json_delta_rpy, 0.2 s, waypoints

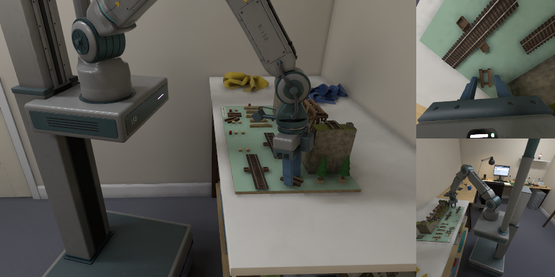R 612 -131 26, 13 -6 -99, 37 93 0, 40. Base. Camera 548 -745 440, -21 86 -47, 97 23 0

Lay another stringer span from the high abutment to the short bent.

{"arm": {"position": {"x": -0.1, "y": -0.1, "z": -2.5}, "rotation": {"roll": 0.0, "pitch": -0.1, "yaw": 0.0}}}
